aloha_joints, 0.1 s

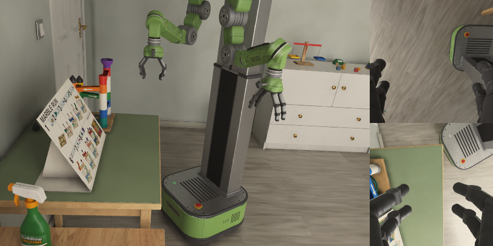R joints -25 -27 57 83 119 149 -4, 382 -56 243, 0 0 -100, -85 52 0, 62, tips 18 -39 147, 18 39 146, -18 40 147, -18 -39 146. L joints 81 -33 38 108 60 -148 69, 121 445 212, 0 0 -100, 0 -100 0, 126, tips 18 74 147, 18 -74 147, -18 -74 147, -18 74 147. Torso joints 847. Base. Camera 1141 1259 688, -55 -73 -41, -82 56 9
[1.408, -0.582, 0.660, 1.889, 1.049, -2.581, 1.211, 1.00, 0.018, 0.074, 0.147, 0.018, -0.074, 0.147, -0.018, -0.074, 0.147, -0.018, 0.074, 0.147, -0.443, -0.471, 1.003, 1.444, 2.072, 2.605, -0.074, 0.49, 0.018, -0.039, 0.147, 0.018, 0.039, 0.146, -0.018, 0.040, 0.147, -0.018, -0.039, 0.146, 0.847, 0.000, 0.000, 0.000]

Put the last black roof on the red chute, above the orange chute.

[1.407, -0.595, 0.662, 1.903, 1.049, -2.582, 1.213, 1.00, 0.018, 0.074, 0.147, 0.018, -0.074, 0.147, -0.018, -0.074, 0.147, -0.018, 0.074, 0.147, -0.433, -0.478, 1.004, 1.451, 2.077, 2.603, -0.081, 0.50, 0.018, -0.039, 0.146, 0.018, 0.040, 0.146, -0.018, 0.040, 0.146, -0.018, -0.040, 0.146, 0.847, 0.000, -0.010, 0.024]
